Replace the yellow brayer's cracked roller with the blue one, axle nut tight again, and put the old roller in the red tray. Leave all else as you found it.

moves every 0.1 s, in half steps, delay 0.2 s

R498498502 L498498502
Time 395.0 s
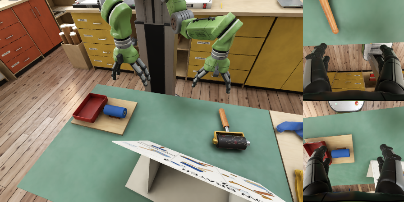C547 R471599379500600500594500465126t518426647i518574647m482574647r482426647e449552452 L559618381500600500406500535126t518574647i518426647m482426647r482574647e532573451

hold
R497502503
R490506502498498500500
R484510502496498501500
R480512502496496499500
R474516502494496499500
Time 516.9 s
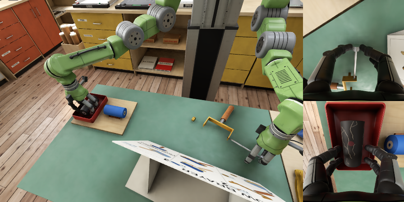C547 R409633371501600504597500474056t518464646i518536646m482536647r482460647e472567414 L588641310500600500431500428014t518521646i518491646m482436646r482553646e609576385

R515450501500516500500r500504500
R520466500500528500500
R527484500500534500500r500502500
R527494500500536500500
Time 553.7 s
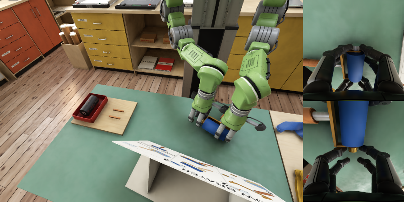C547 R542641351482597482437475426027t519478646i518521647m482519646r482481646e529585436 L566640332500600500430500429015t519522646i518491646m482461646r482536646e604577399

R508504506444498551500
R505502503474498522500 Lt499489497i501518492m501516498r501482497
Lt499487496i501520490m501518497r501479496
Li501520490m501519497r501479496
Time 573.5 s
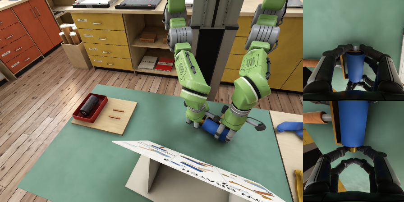C547 R542642351531589533443545431015t518483647i518514646m482506643r482495643e523574404 L566640332500600500430500429015t519522646i518491646m482460646r482536646e604576399

R498498498525500476500t500514494i500484493m500493497r500508497
Rr500507497e491512479
Rt500513495i500484493m500494498e498518500
R500498502500500500500t500512495m500495498r500506497 Lm500519496r500480496
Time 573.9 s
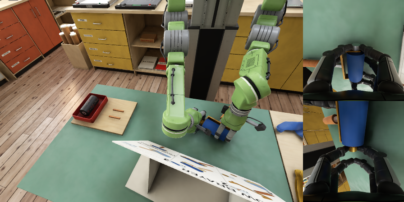C547 R541642350549569553457572446015t518484647i518515647m482506643r482495643e518570389 L566640331500600500430500428015t519522646i518491646m482460646r482536646e604575399

Ri500484494
Ri500485494r500505498
Rt500509496i500488495m500496498r500504498
Rt500503498i500495498m500499499r500502499e501508504
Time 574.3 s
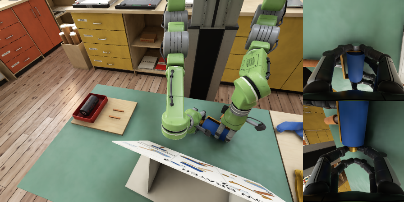C547 R541642350549569553457572446015t518484647i518515647m482507643r482494643e518571389 L566640332500600500430500428015t519522646i518491646m482461646r482536646e604576399

R500498502496500501500t500499500i500501500m500501500r500499500
R501496504483500514500t500499500i500501500m500501500r500499500e512528546
R504494507466500530500t500499500i500502500m500502500r500498500
R507494511459500538500t500499500i500502500m500502500r500498500
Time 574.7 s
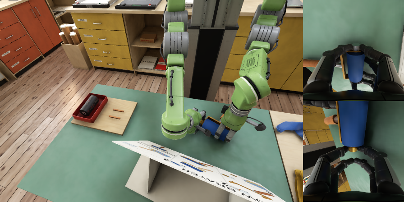C547 R541642350548572551455570444018t518482647i518516647m482508643r482493643e519574394 L566640331500600500430500428015t519522646i518491646m482461646r482536646e604575399

R508494510454500543500t500496500i500505500m500507501r500493501
R510496510444500553500t500495500m500509502r500490502e535540613
R511498512436500561500t500497500i500503500m500509503r500490503e532542624
R509498512429500567500t500500499m500507502r500492502
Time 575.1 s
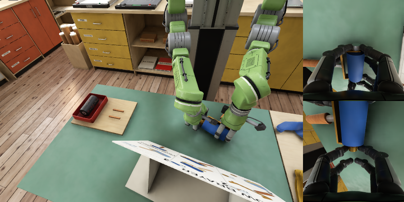C547 R542641351522595523439531427024t518479647i518519647m482512644r482489644e527583417 L566640332500600500430500429015t519522646i518491646m482461646r482536646e604575399

R509502514424500570500t500502500r500495501
R509504512422500573500m500503501
R508506510425498570500r500498500
R507504505452498543500 Lt500489496i500516493m500516497r500482497
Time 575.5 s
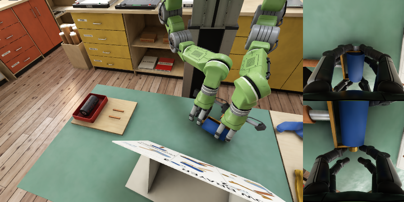C547 R542641352472592471441460430027t518478647i518521647m482520646r482480646e529594442 L566640332500600500430500429015t519522646i518491646m482461646r482536646e604576399

R504502501481498515500 Lt500491497i500514494m500513498r500485498
Lt500489496i500516493m500516497r500482497
Lt500491497i500514494m500514498r500485498
Lt500489497i500516493m500516498r500482497
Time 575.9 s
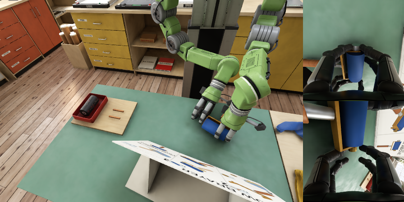C547 R543641352451570447456428446026t518479647i518521647m482521647r482479646e527598447 L566640332500600500430500429015t519522646i518490646m482460646r482536646e604576399

Lt500488496i500518492m500518497r500480496
Rt500501500i500499500m500499500 Lt500487495i500519491m500519497r500479496
R500500502t500506500i500494500m500494500r500504501
hold
Rt500506500i500494500m500494500r500505500
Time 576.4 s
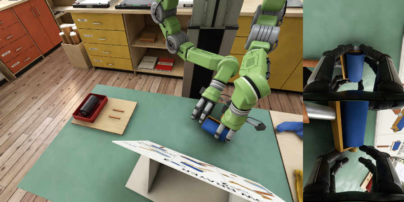C547 R543641352451570447456428446026t518480647i518521647m482521647r482479646e527598447 L566640332500600500430500429015t519522646i518491646m482460646r482536646e604576399

Rt500502499i500498499m500499499
Rt500506497i500492497m500494497r500507497
R500500502502500500500t500510496i500486494m500488495r500512495
R496498499522500481500t500513494i500482492m500484493r500516493
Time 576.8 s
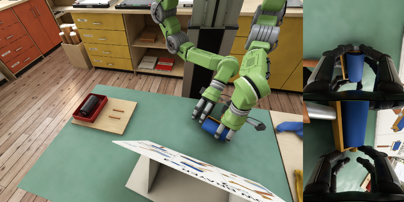C547 R543641352451570447456428446018t518483647i518517647m482515646r482484647e527598447 L566640332500600500430500429015t519521646i518491646m482460646r482536646e604576399

R493494495553502453500t500511496i500485494m500490496r500509496
R492494492572500435500t500508497i500487495m500498499r500502499
R492496490578500427500t500510497i500485495m500496499r500504499
R489496488576500430500t500511496i500483494m500494498r500506498
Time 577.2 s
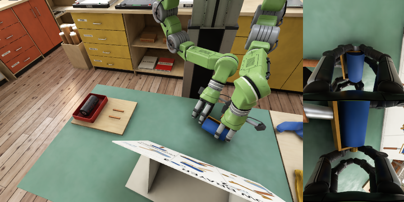C547 R543641352469590468442456431015t518485646i518516646m482506642r482493643e529593439 L566640332500600500430500429015t519522646i518491646m482460646r482536646e604576399

R489498488573500432500t500512495i500481493m500492497r500508497
R490500490568500438500t500514494m500492496r500508496
R492502494558500446500t500514494i500483493
R493502495547500455500t500514494i500485494m500493497r500507497
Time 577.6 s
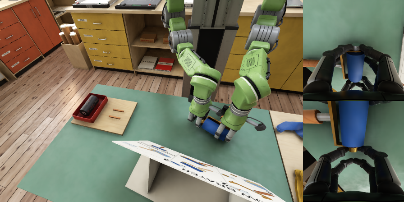C547 R542642351519596521439529426015t518484647i518515646m482505643r482493643e525578411 L566640332500600500430500429015t519521646i518491646m482460646r482536646e604576399

R495502497544502459500
R496500499529502473500t500512495i500487495m500496498r500504498
Rt500511495i500488495m500497498r500503498
R500496502500500500500t500507497i500493497m500502500r500498500
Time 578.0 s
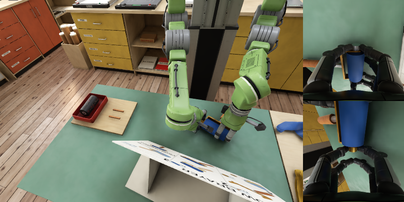C547 R541642350548571552455570445015t518484647i518515646m482505643r482493643e518570390 L566640332500600500430500428015t519521646i518490646m482460646r482536646e604576399

Ri500494498m500503501r500497501
Ri500492498m500502501r500498501
Rt500506498r500500501
hold
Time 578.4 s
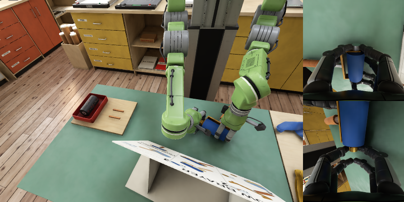C547 R541642351549570553456572446016t518485646i518517646m482507643r482491643e518570389 L566640332500600500430500428015t519521646i518491646m482461646r482536646e604576399

hold
hold
Rt500504499i500495498
R500498502497500503500t500501500i500499500
R501498504481500517500t500499500i500501500m500501500r500499500
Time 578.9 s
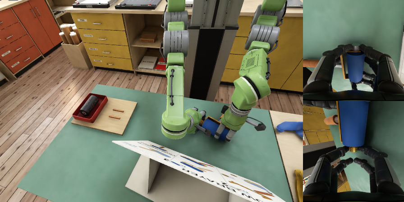C547 R541642350549570553456572446016t518484647i518516647m482508644r482491644e518570389 L566640332500600500430500428015t519521646i518491646m482461646r482536646e604576399

R503496505464500533500t500499500i500502500m500502500r500498500
R508492508458500540500t500499499i500503500m500503500r500497500
R509494512451500546500t500498499i500504500m500504500r500496500
R511498512441500556500t500496499i500504500m500508501r500493501
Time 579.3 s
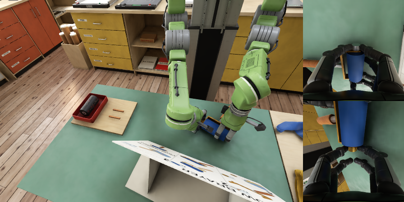C547 R541641350536585539446553434020t518481647i518517647m482509644r482490644e523575405 L566640332500600500430500429015t519521646i518491646m482461646r482536646e604576399

R511498512430500565500m500509502r500492502
R511498514425500570500t500499500i500501500m500508502r500493502
R509502514424500572500m500505502r500495502
R509506512422498573500m500503501r500497501
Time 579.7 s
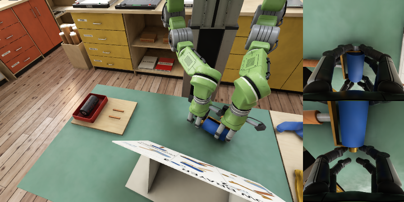C547 R542641351494600494436492424028t518478646i518522647m482517645r482483645e529587433 L566640332500600500430500429015t519522646i518491646m482461646r482536646e604576399

R508506508432498562500
R507502505460498533500r500499500
Rr500499500
hold
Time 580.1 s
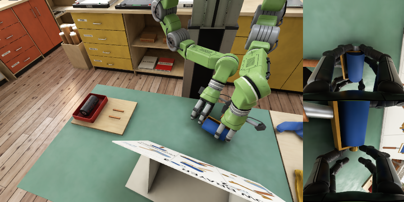C547 R543641352452572449455430444027t518479646i518521647m482521646r482480647e527595446 L566640332500600500430500429015t519521646i518491646m482460646r482536646e604576399

hold
hold
hold
Rt500504500i500495500m500496500r500504500
Rt500505500i500494500r500505500
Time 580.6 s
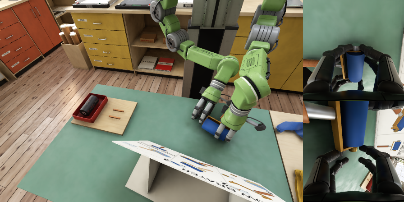C547 R543641352451570448456429445027t518479646i518521647m482521646r482479647e527595447 L566640332500600500430500429015t519521646i518491646m482460646r482536646e604576399

Rr500505500
Rt500505500i500495499m500496500r500505500
Rt500502499m500498499r500503499
R500500500505500495500t500505498i500491497m500493498r500507498
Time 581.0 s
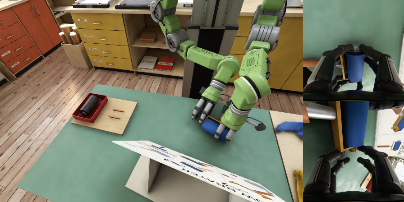C547 R543641352451570448456429445018t518483647i518517647m482517646r482484647e527595447 L566640332500600500430500429015t519521646i518491646m482460646r482536646e604576399

R495498497533500472500t500507497i500487495m500491497r500509496
R492496494563500445500i500488495
R490494492576500430500i500488496
R490496490578500427500t500508498i500487496m500496499r500503499
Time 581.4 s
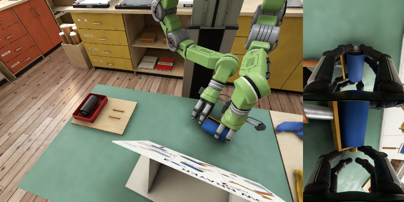C547 R542641352468589467443454432016t518484646i518516646m482509644r482492643e529591442 L566640332500600500430500429015t519522646i518491646m482461646r482536646e604576399

R492498490573500432500t500509497i500485495m500495498r500504499
R492500490566500438500t500511496i500483494m500494497r500506498
R492502492561500443500t500513494i500482492m500493496r500508496
R492502494553500451500t500515494i500481492m500491496r500509496
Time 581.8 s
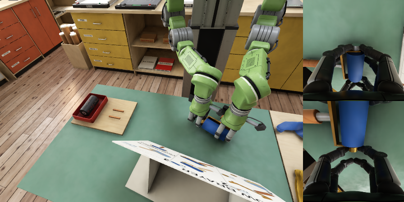C547 R542642351517597518438525426015t518484647i518515646m482507643r482494643e527579417 L566640332500600500430500429015t519522646i518491646m482460646r482536646e604576399

R493502495548500457500
R495502497543502462500t500515494
R498498498525502476500
Rt500512495i500484494m500494497r500506497
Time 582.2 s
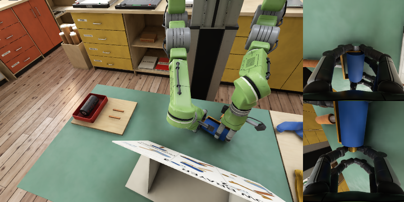C547 R541642350546573550454568443015t518484647i518514646m482506643r482495643e519570391 L566640332500600500430500429015t519521646i518491646m482461646r482536646e604576399

Rt500508497i500490497m500501500r500499500
Rt500506498i500492498m500502501r500498501
Ri500492497
Ri500491496
